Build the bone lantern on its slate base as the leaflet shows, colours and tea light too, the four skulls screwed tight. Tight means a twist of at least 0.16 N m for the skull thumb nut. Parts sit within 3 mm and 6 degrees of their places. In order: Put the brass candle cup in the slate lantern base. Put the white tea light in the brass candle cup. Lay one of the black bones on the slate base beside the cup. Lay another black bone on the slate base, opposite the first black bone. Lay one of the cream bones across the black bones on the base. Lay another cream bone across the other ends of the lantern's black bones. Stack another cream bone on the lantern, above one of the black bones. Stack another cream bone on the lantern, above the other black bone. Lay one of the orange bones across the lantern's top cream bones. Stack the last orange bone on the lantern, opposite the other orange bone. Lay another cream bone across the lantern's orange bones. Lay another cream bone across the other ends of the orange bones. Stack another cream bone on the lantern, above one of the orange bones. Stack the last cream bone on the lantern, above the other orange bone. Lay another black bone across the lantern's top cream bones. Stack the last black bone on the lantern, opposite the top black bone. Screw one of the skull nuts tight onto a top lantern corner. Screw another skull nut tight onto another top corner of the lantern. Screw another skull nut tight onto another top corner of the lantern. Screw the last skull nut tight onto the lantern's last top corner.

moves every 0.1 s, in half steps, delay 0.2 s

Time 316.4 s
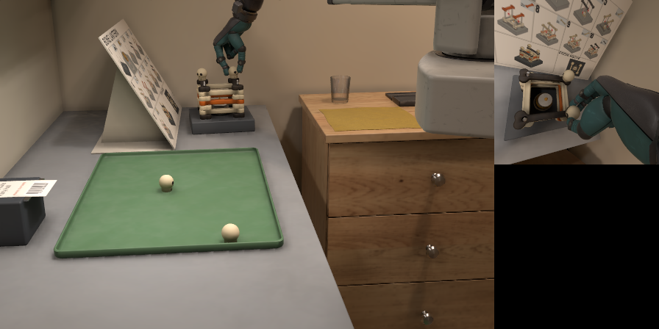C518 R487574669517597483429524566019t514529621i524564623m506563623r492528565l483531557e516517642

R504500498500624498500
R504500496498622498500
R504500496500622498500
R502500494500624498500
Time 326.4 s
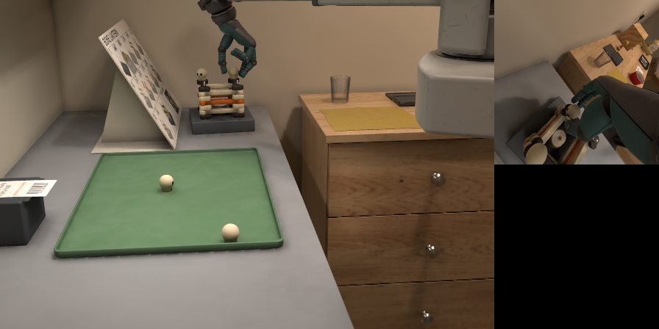C518 R487574668481597487580524555034t515523622i524573623m506572623r492529573l482531565e494517639

R496500504504380502500r500501503l500501505
R496500502504380502500r500501502
R496498500502380502500
R496498500502380502500
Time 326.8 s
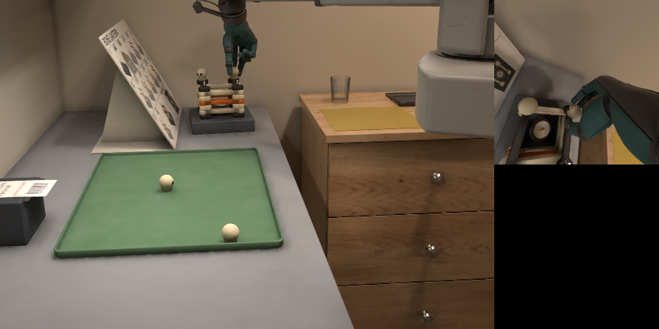C518 R487574669498597476509524597033t515523622i524572623m506572623r492531577l482532569e506517634

R496500500502380502500
R496500500502380502500
R498500500502380502500
R498498498500382502500
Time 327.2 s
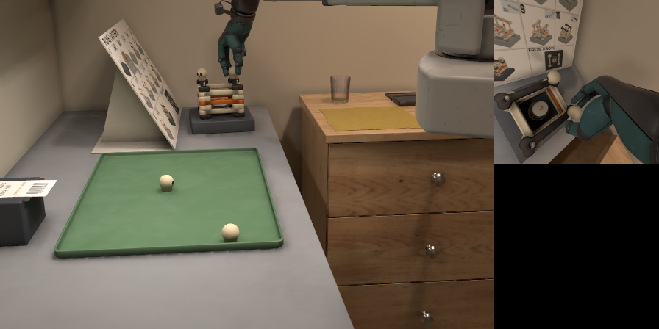C518 R487575668518597485425523561033t515523622i524572623m506572623r491531578l482532570e515517640

R498498498500380500500
R498500498500380500500
R500500496500380502500
R502500496498380500500
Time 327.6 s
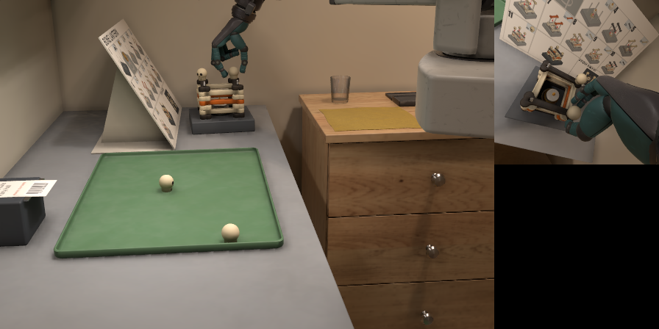C518 R487575668524597503403524492033t515523622i524572623m506572623r491531578l482532570e516517652

R502500496500378500500
R500500498500378500500
R502500498500380498500
R504500500500380496500
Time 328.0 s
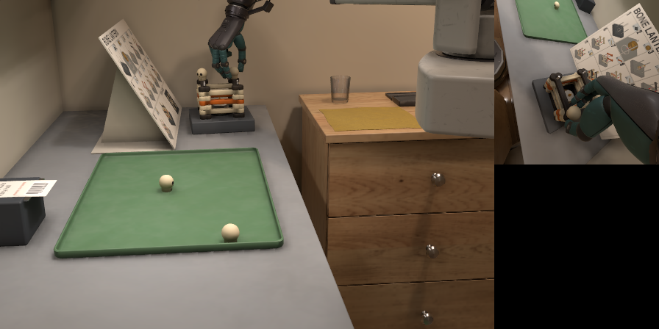C518 R487575668512597520445524420033t515523622i524572623m506572623r491531578l482532570e507517662

R504500500500382496500
R502500500498388498500t500502500i500498500m500498500
R502500500498428498500t500505500i500495500m500495500
Rm500495500
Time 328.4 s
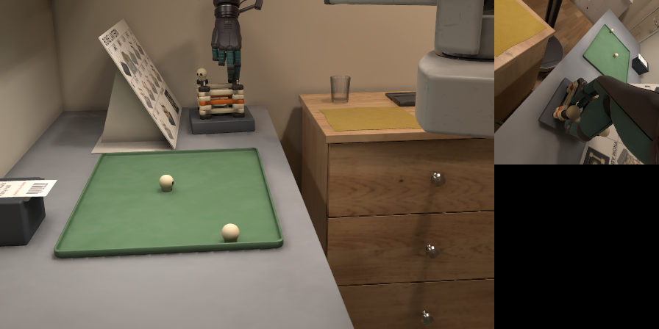C518 R487575668492597522530523408032t515524622i524571623m506571623r491531578l482532570e496517662

Rt500505500i500495500m500495500
Rt500499500i500495500m500494500
Rt500499500i500495500m500495500
Ri500494500m500494500
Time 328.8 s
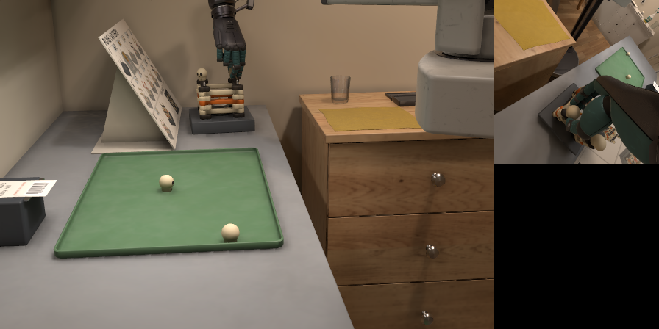C518 R487575668491597521535523409023t515527622i524565623m506565623r491531578l482532570e494517662

Rt500507498i499497499m500497498
Rt502520494i498491498m499492496r500499496l501499498
R498500502500502500500t503530488i497486496m499487493l502499496
R498498500500510500500t504531487i498484495m499485493r500499496
R498498498500546500500t504531487i498482495m499484493r500499496l502500496
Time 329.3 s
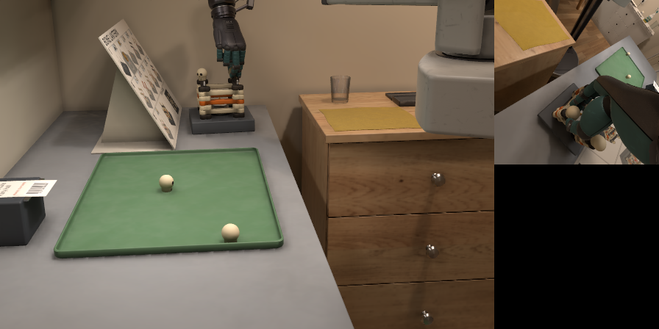C518 R487575668492597522534523409019t515528622i524563623m506562622r492531576l482532568e494517662

R496498498500586500500t504530487r500499496l501499496
R494498500500608500500r500499496
R494498502498614502500i496485495r500499496l501499496
R496498502498614502500t506531486r500499496l501500496
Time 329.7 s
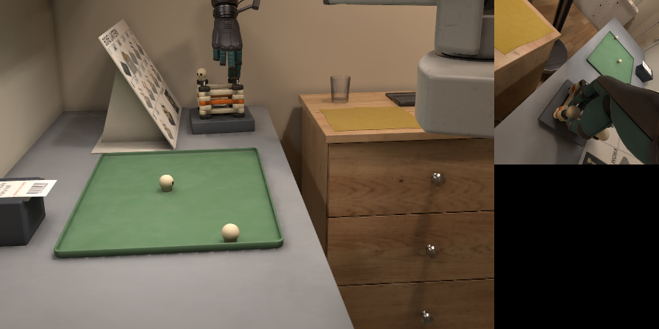C518 R487575668502597524494524403017t513529622i525561623m505561622r492530572l483531563e500517663

R496498502498616502500
R498498504500614502500r500499496l500500498
R498498504500614502500
R500498504500614502500i497484495r500500496l500501498
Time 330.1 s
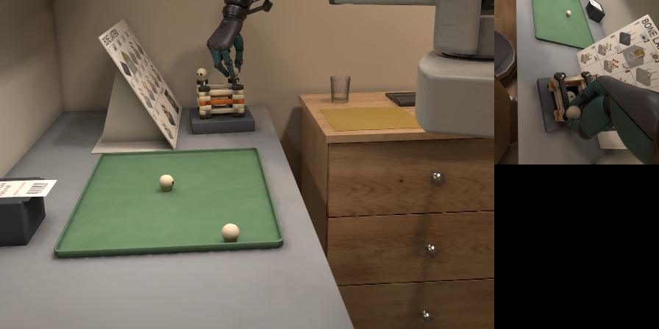C518 R487575668520597512418523448017t513529622i524562623m505561622r492529568l484530559e512517659

R500498504500616502500
R502498502500614500500
R502500502500614500500i497482494r500500497
R502500502500616500500
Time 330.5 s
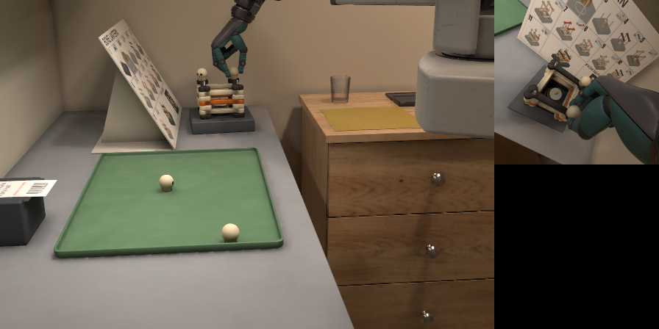C518 R487575669523597495404523517017t513529621i524563623m505562623r492529565l483531557e517517648

R504498500500616500500
R504500500502614500500
R504500498502610498500t507529487i495482494
R502498498500596498500
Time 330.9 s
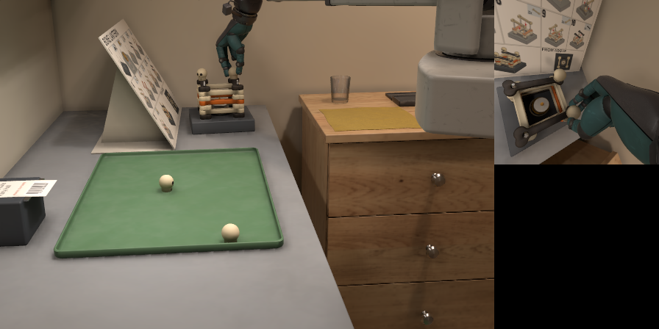C518 R487575669509597478457523587017t513530621i526562623m505562623r492528564l483531556e513517637

R502498498500578498500
R502498498500570498500
R502498496500566498500t509528488i496481494
R502500496500566500500
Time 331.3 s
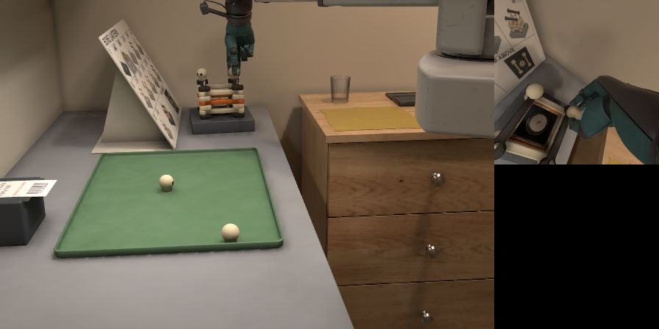C518 R487575669496597477516523596017t511530621i524563623m504562623r492528564l483531556e505517634

R502500496500568500500
R502500496498568498500t511528488i497480494
R502500496498568498500
R502498494498566498500
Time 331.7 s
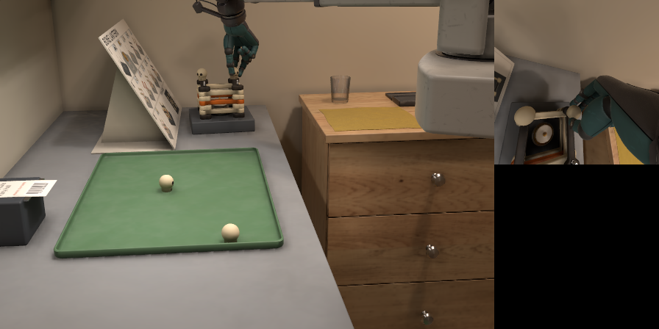C518 R488575669486597482554523581017t511530621i523563623m504562623r492528564l483531556e499517636

R500498494498566498500t514529487
R500498494498568498500
R500498494498564500500
R500498494498542500500t516529487i496481493
